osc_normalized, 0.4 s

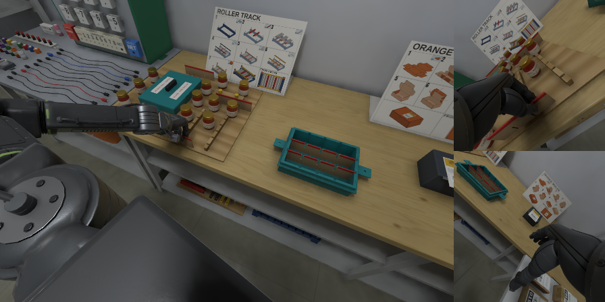R 356 -422 243, 0 0 -100, 97 25 0, 81, tips 13 -10 103, 18 89 104, 3 90 105, -11 90 102, -24 88 86. L 406 451 53, 7 1 -100, -98 -19 -7, 0, tips 13 -31 105, 21 -44 106, 5 -44 106, -8 -34 56, -18 -33 50. Base. Head 36 52. Camera 112 44 585, 50 36 -79, 59 -81 0

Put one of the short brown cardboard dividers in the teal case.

[0.000, 0.000, 0.000, 0.000, 0.000, 0.000, -1.00, 0.000, 0.000, 0.000, 0.000, 0.000, 0.000, 0.000, 0.000, 0.000, 0.000, 0.000, 0.000, 0.000, 0.000, 0.000, 0.005, 0.001, 0.110, 0.000, 0.000, 0.000, 1.00, 0.062, -0.281, -0.264, -0.054, 0.166, -0.113, -0.018, 0.147, -0.122, 0.000, 0.000, -0.020, 0.003, -0.001, -0.011, 0.000, 0.000, 0.000, 0.000, 0.000]
